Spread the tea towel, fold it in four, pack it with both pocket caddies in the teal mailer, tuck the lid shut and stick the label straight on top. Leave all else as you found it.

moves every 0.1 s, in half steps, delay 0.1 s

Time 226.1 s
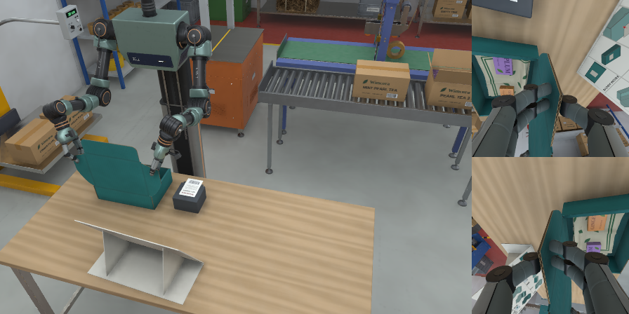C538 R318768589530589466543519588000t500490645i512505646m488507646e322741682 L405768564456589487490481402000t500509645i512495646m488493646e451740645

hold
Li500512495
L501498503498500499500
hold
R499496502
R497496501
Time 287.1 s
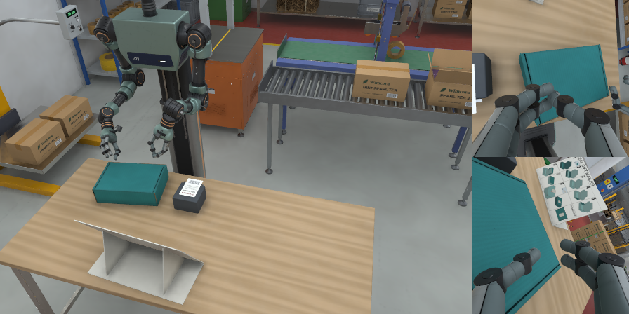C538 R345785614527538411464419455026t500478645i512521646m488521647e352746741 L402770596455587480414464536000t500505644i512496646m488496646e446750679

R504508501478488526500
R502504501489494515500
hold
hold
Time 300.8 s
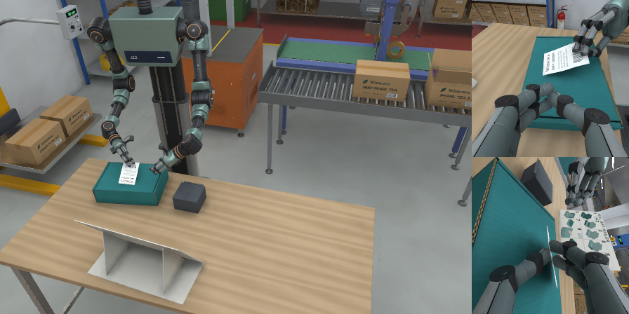C538 R367795611557534425494411455000t500494644i512505645m488508646e341749729 L399786590419559503508507599000t500505644i512496646m488496646e452742667

R501516511
hold
hold
hold
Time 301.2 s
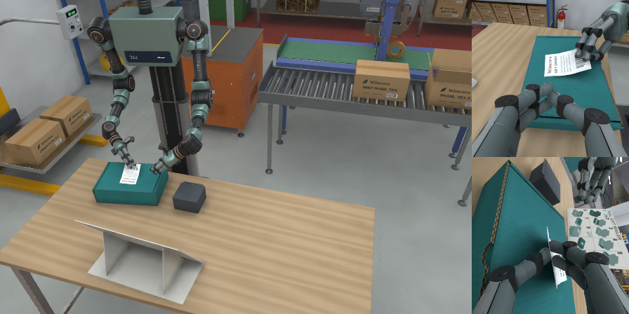C538 R367798612558538428493414449000t500494644i512505645m488508646e341749729 L399787590419559503508507599000t500505644i512496646m488496646e452742667

R504496501500504500500
R506496502500506500500
R508498503500508500500
R508500503500508500500
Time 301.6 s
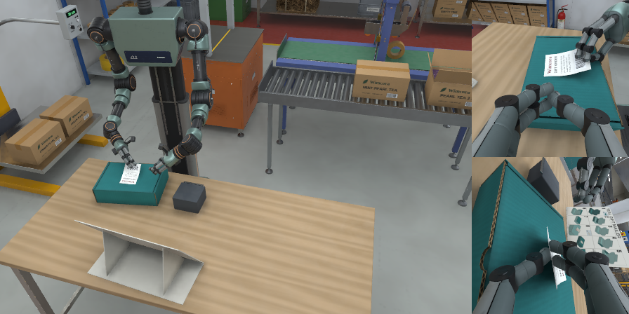C538 R368798612555538426492414450000t500494644i512505645m488508646e343749730 L399787590419559503508506599000t500505644i512496646m488496646e452742667

hold
R502498501500502500500
hold
hold
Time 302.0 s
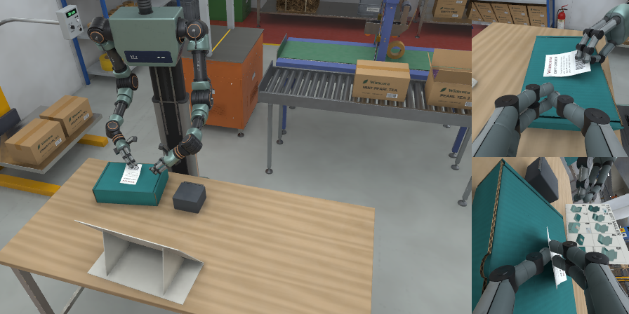C538 R369798612553538424490414450000t500494644i512505645m488508646e345748731 L399787590419559503508506599000t500505644i512496646m488496646e452742667

L477504505
L451510509
L431516511
Rt500510495 L424518512
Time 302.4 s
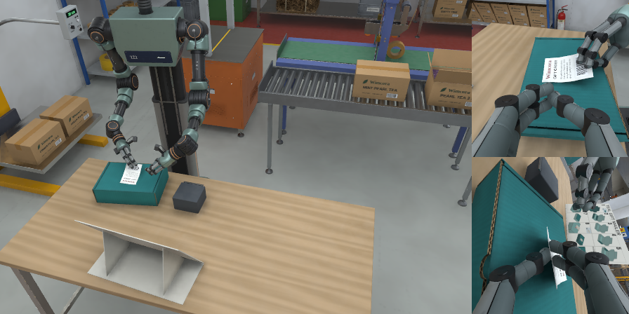C538 R369798612553538424490414450000t500494644i512505645m488508646e346748731 L392788591419559503508506599000t500505644i512496646m488496646e449743667

L420520511497500501500
R499498502 L422518512
L429518510
L438518509
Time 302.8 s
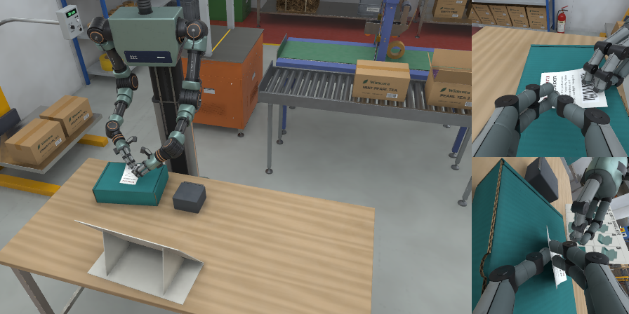C538 R368798612553538424490414450000t500494644i512505645m488508646e346748731 L375793593419558502508507599000t500505644i512496646m488496646e438742668

L458520507
L477520507
L491520503
L497522501
